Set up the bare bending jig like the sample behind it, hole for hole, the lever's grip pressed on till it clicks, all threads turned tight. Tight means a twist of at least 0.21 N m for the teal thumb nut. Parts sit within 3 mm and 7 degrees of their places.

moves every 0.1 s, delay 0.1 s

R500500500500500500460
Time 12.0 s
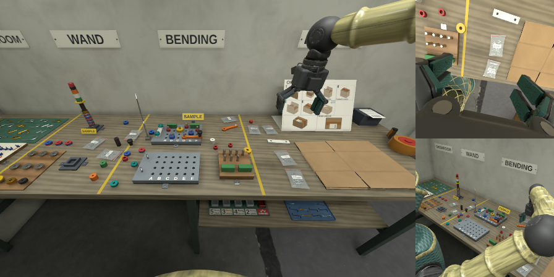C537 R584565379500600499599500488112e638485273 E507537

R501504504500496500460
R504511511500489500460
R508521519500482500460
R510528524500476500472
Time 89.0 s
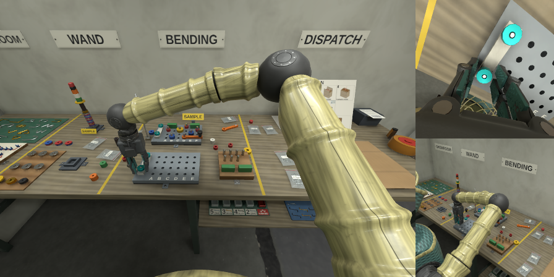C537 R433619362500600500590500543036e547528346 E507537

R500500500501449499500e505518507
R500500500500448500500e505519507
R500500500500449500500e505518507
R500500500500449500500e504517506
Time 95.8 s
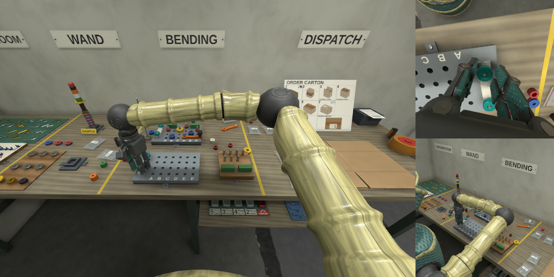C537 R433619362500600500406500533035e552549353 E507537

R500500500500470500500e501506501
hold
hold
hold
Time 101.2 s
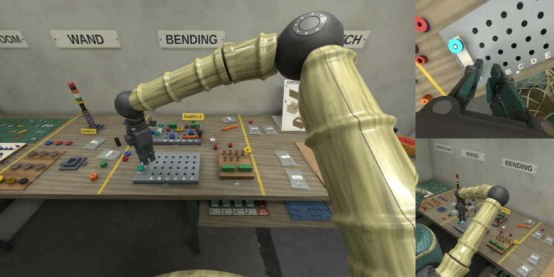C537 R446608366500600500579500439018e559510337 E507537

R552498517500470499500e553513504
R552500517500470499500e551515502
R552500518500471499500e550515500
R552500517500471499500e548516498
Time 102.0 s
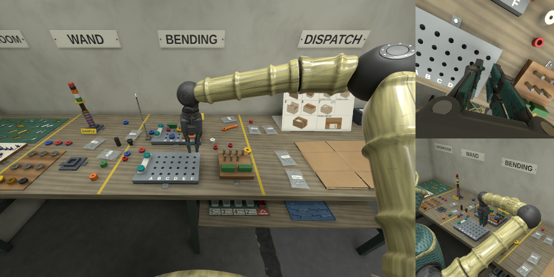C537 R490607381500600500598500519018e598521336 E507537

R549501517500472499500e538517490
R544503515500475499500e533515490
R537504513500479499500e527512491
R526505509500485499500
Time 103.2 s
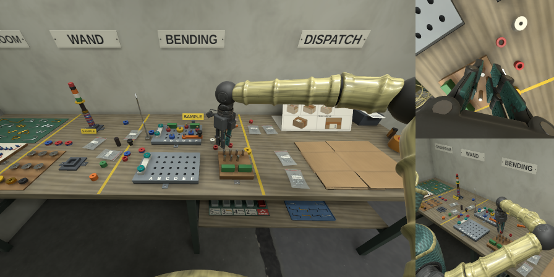C537 R520611391500600500572500570018e622532330 E507537

R499520500499500499500e499511505
R500523500e499513506
R500517501
R500506500
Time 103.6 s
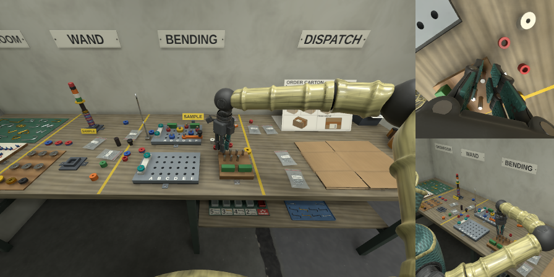C537 R520620391501600499572500570018e621537332 E507537

hold
hold
R500500500500500500482
hold
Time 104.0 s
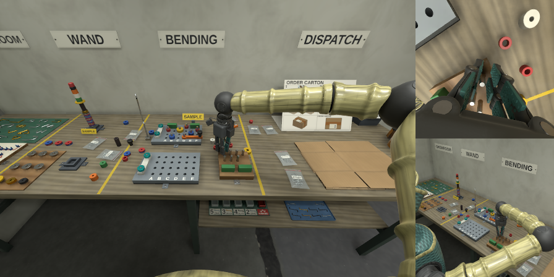C537 R520620391501600499572500570018e621537332 E507537

hold
hold
hold
hold
R499488500
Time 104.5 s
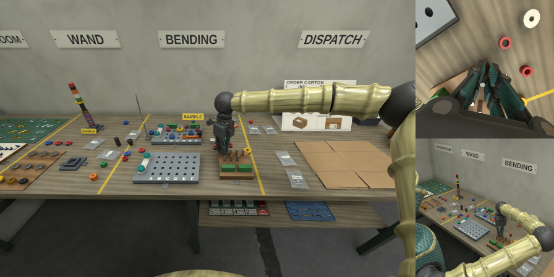C537 R520620391501600499572500570010e621537332 E507537

R496477499
R481477492e490488501
R465484485e480492508
R457492482500499500500e473491511
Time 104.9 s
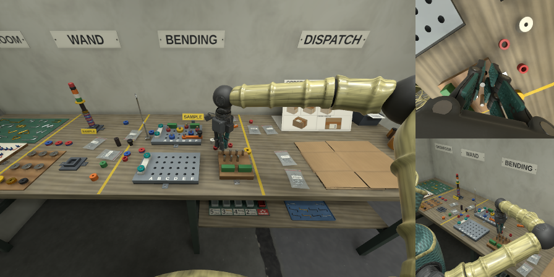C537 R517613390500600500572500570010e619533332 E507537

R454495480e469491512
R453498479e467495513
R453500480e466495512
R452500480e465494511
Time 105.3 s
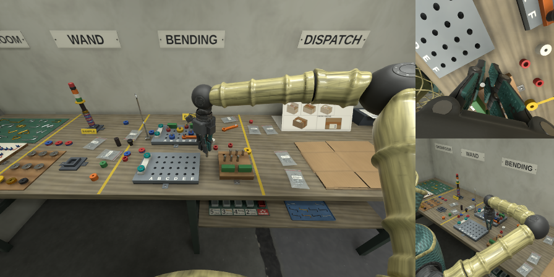C537 R494610380501600500571500570010e602528338 E507537

R452499480e463495511
R453500480e462496510
R454501480e462497509
R454501480e461498508
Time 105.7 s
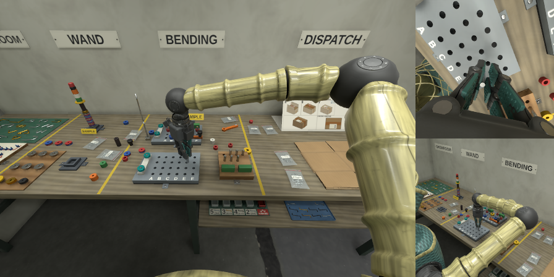C537 R476610373501600500571500570010e589527342 E507537

R455502480e461500507
R460504483e465500505
R469506487e472501504
R481508491e483503503
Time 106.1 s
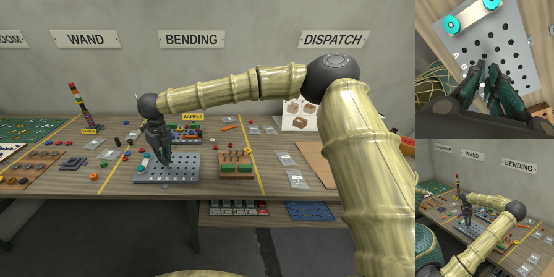C537 R457612364501600500571500570010e572526345 E507537

R490509495e491504502
R496505498
R499501500
hold
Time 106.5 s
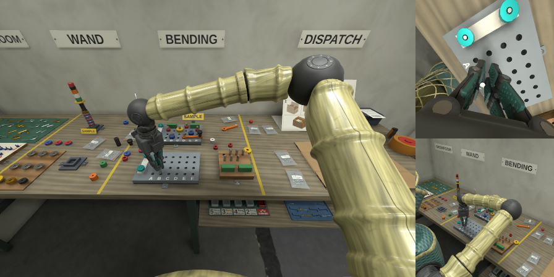C537 R451615361500600500571500570010e566527346 E507537

hold
hold
R500501500
R500502500
R500503500
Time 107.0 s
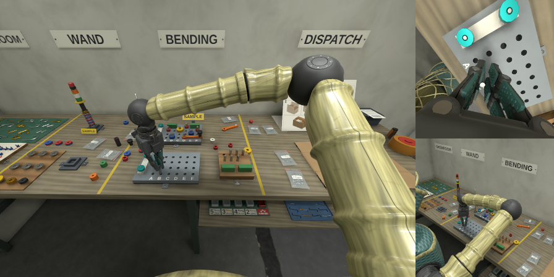C537 R451615362500600500571500570010e566527346 E507537

R500504500
R500505500
R500505500
R500504500
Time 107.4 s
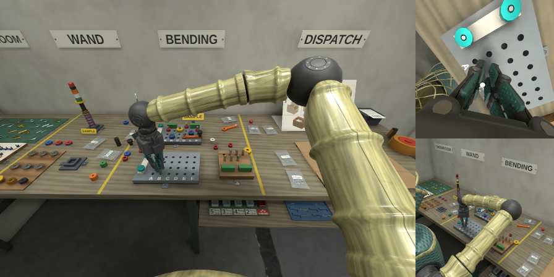C537 R451617362500600500571500570010e566528346 E507537

R500504500
R500504500
R500504500
R500504500e501505502
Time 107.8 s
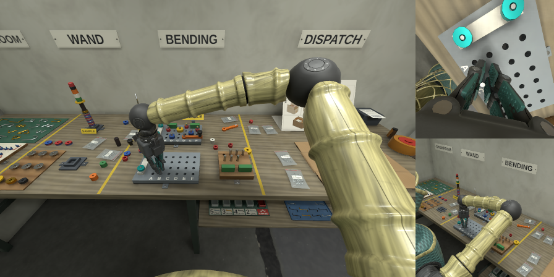C537 R451619362500600500571500570010e565529346 E507537

R500504500
R500503500
hold
hold
R500500500
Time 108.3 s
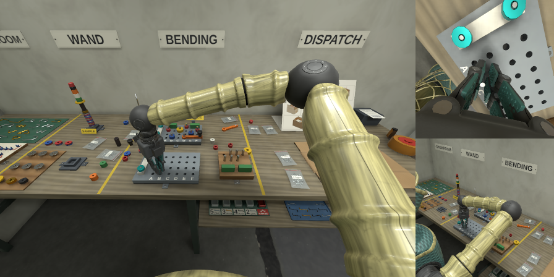C537 R451620362500600500571500570010e565530347 E507537

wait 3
R500500500500500500510
R500500500500500500508
hold
hold
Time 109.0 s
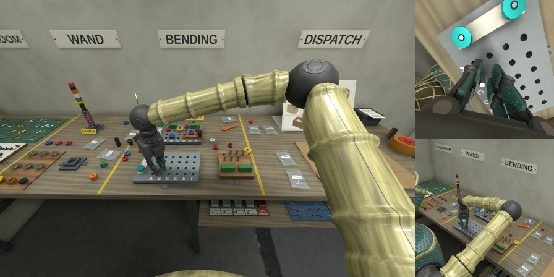C537 R451620362500600500571500570019e566530347 E507537

R500496500
R502486501
R511478503e514490495
R528477508e530491493
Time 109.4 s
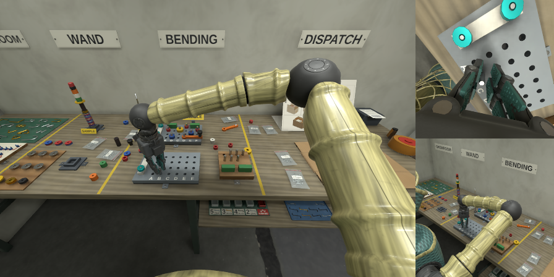C537 R451617362500600500571500570019e566528346 E507537

R543483512e542493492
R550490514e547497491
R551495514500500500500e548500490
R551498514e546503489
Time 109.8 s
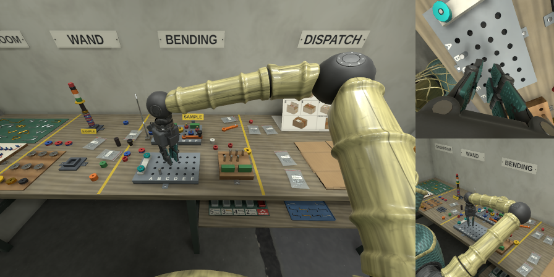C537 R471610367500600500571500570019e588526341 E507537

R552499515e545503487
R552500515e543504486
R552500515e542505485
R551501515e540506484
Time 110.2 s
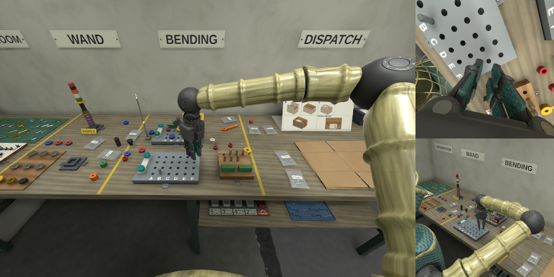C537 R491609373499600500571501570019e604527337 E507537

R549502514500501499500e537507484
R544503512e532507485
R535505510e525506488
R524507507e517505492
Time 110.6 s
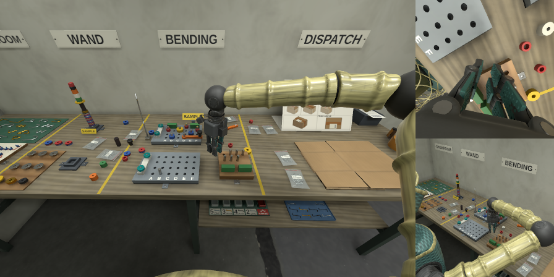C537 R515610380500600500572501570019e623531329 E507537

R513508504e509505497
R505509502
R501510500
R499512500
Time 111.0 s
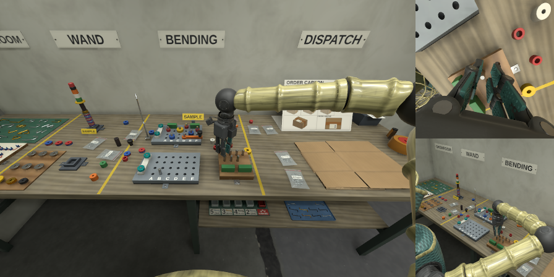C537 R520615381500600500572500570019e625533328 E507537

R499513500
R500511500
R500507500
hold
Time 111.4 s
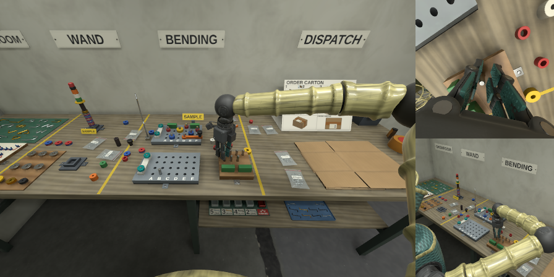C537 R520620381500600500572500570018e625534329 E507537

hold
R499500500500500500481
hold
hold
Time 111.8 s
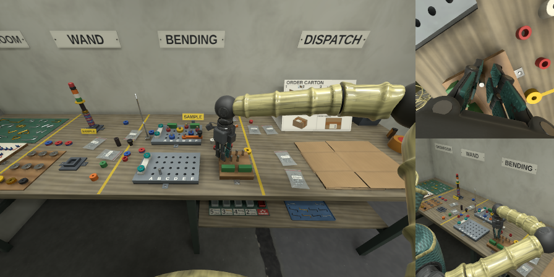C537 R520620381500600500572500570011e625534329 E507537

hold
hold
hold
R500488499e502499498
R496477498
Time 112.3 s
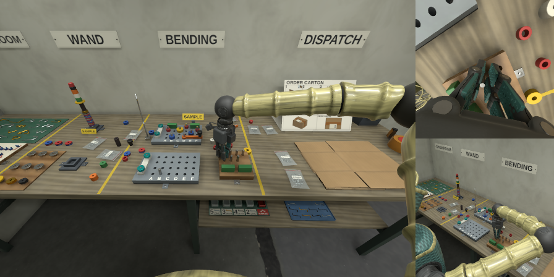C537 R520620381500600500572500570010e625534329 E507537

R480476492
R463482486e475486509
R453491483e468490514
R450496482e464492516
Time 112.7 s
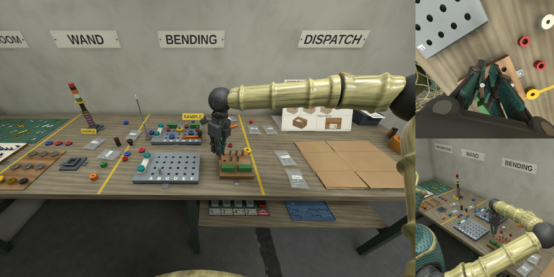C537 R509610377500600500572500570010e616528332 E507537

R450498481e462493516
R450499481e461494514
R450501481e460495513
R452502482e461496512
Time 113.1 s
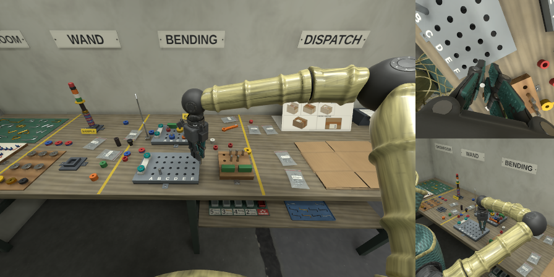C537 R487610369501600500572500570010e597525339 E507537

R458503484e465498510
R465505487e470502509
R478508492e481503506
R489509496
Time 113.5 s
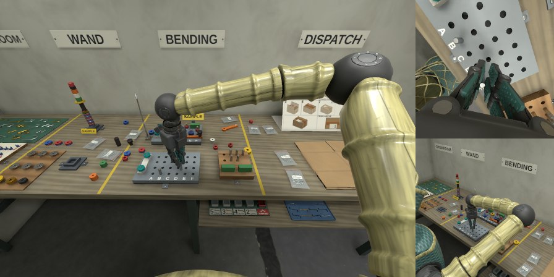C537 R471611363501600500572500570010e586525342 E507537

R496506498
hold
hold
hold
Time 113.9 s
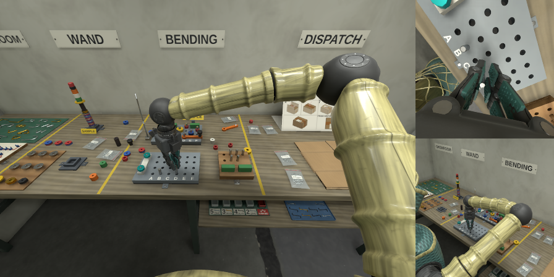C537 R468614362500600500572500570010e582526343 E507537

R500501500
R500502499
R500504499
R500504500
R500504500
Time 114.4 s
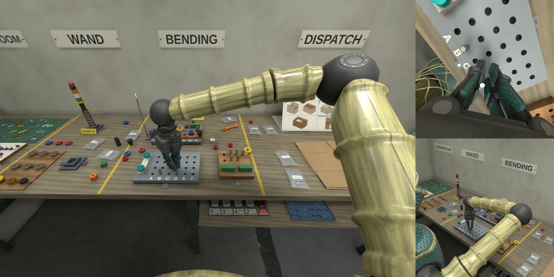C537 R468615362500600500572500570010e582526343 E507537

R500505500
R500505500
R500504500
R500504500
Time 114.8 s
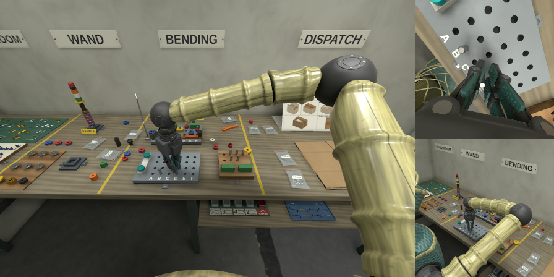C537 R468617362500600500572500570010e582527343 E507537

R500505500
R500505500e501505502
R500504500
R500503500
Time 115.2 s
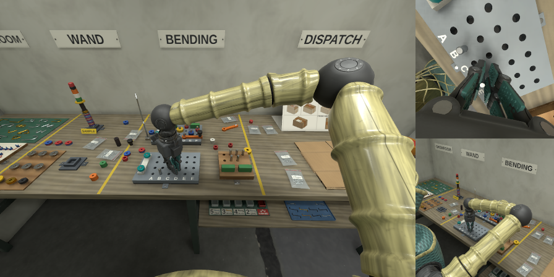C537 R468620362500600500572500570010e582529344 E507537

hold
hold
R500500500
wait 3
R500500500500500500510
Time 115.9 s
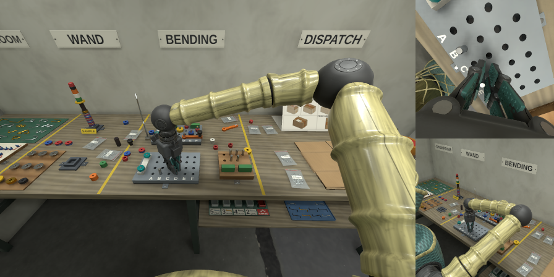C537 R468620362500600500572500570010e582529344 E507537

R500500500500500500508
hold
hold
R500496500
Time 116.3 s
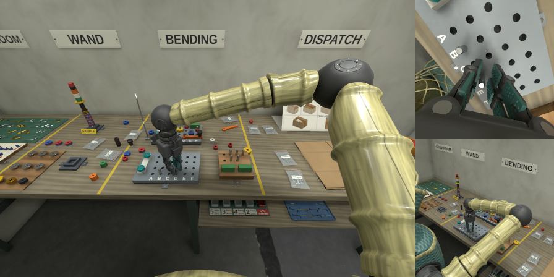C537 R468620362500600500572500570020e582529344 E507537

R501486500
R508479504e511491494
R524479511e525495492
R537485518500500500500e535498490
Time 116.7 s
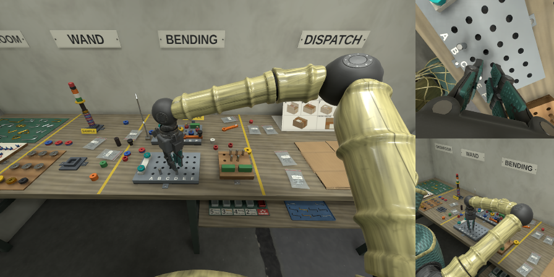C537 R473612364500600500572500570019e588526342 E507537

R544490522e539501489
R545494523e539504489
R546498523e537505488
R546500522e535506488
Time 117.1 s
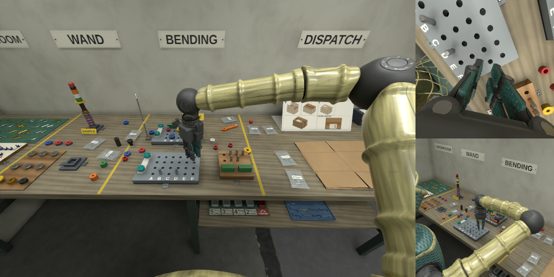C537 R490610373500600500572500570019e600527338 E507537

R546500522e534506487
R545500522e531506487
R545501523e530508487
R542502522e526507488
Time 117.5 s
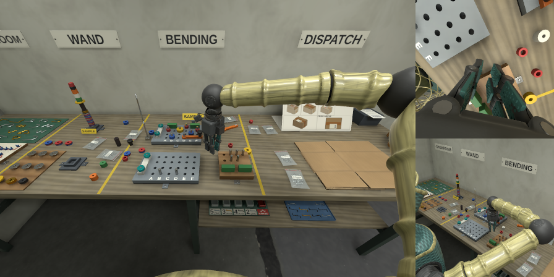C537 R513610384499600500572500570019e619530331 E507537

R537504519e522507490
R529505514e517507492
R520507510e511506495
R511508506e506505498
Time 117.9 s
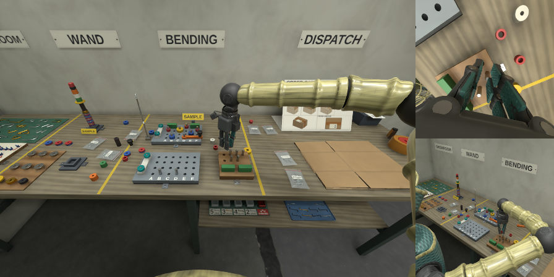C537 R526612390499600500572501570019e627534327 E507537

R504507503
R501509500
R500513500
R499514500
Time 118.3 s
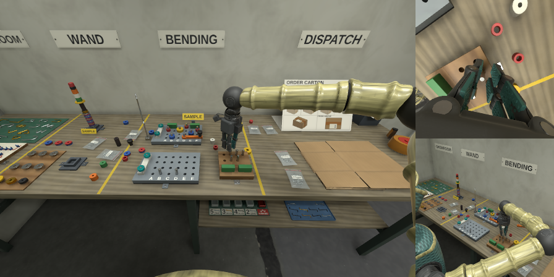C537 R528617391500600500572500570019e627535328 E507537

R499511500
R500507499
hold
hold
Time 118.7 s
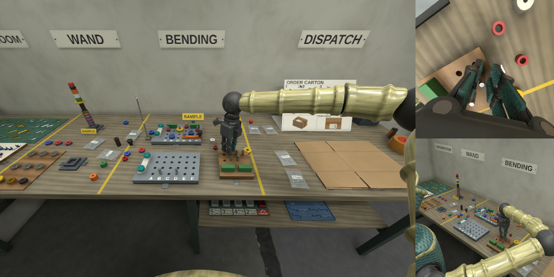C537 R528620391500600500572500570019e627536328 E507537

R499499500500500500481
hold
hold
R500500500
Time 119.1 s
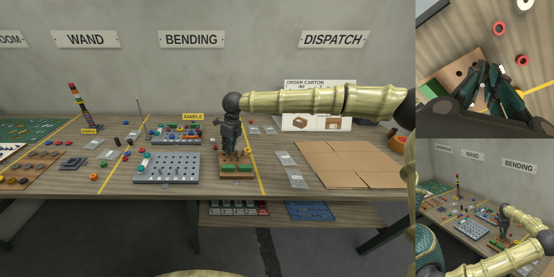C537 R528620391500600500572500570010e627536328 E507537

hold
hold
R499488500e502498498
R496477499e500493497
R481476492e490488502
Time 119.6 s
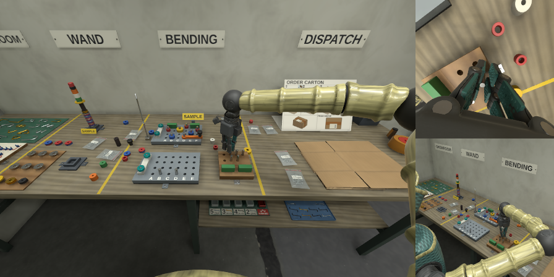C537 R527617391500600500572500570010e627536328 E507537

R463483484e478487509
R453491481e471488513
R451495480e468491514
R451498479e467493514
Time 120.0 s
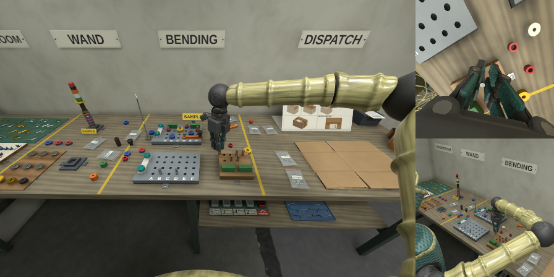C537 R509610383500600500572500570010e615530333 E507537

R451500479e465493514
R451501480e464494514
R452502480e464496513
R459504483e468498511
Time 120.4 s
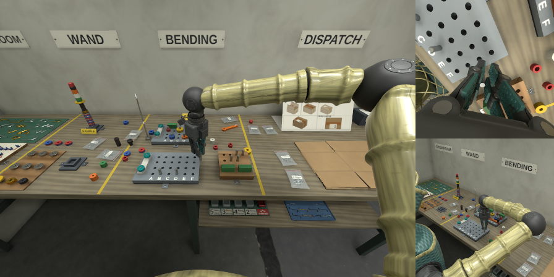C537 R487611374501600500572499570010e599527339 E507537

R466505486e473500509
R478507491
R489509495
R496506498
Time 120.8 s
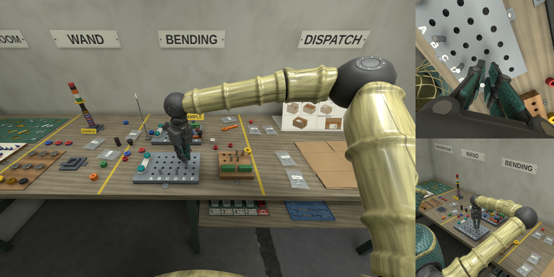C537 R477614370500600500572500570010e590528342 E507537

hold
hold
hold
R501501500
R500503500
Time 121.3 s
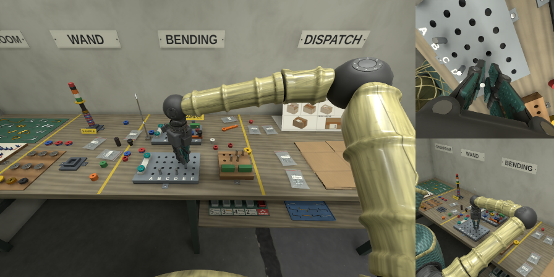C537 R476615370500600500572500570010e590528342 E507537

R500504500
R500504500
R500504500
R500504500
